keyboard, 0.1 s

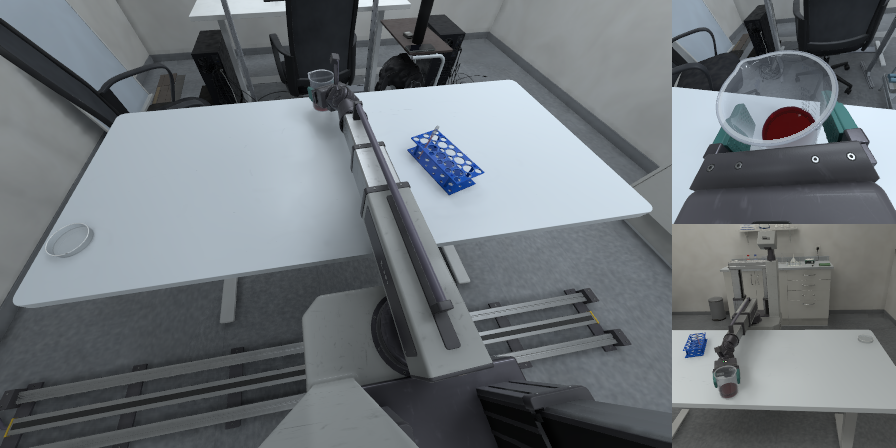R -49 442 836, -44 25 86, 89 -1 45, 82. Base. Camera 1252, 0 85 52, 100 0 0

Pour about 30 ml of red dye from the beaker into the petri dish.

> x7
